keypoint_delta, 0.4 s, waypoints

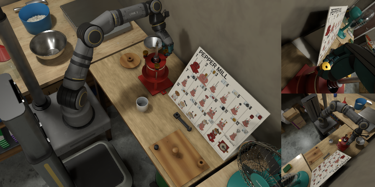R 122 980 952, 0 100 0, 55 0 -83, 21, tips 14 22 105, 18 54 106, 3 55 106. Base. Camera 1183, 0 81 58, 100 0 0

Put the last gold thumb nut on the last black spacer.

R499499500494500510507500490t499496500i499509499m500506500 B500500500
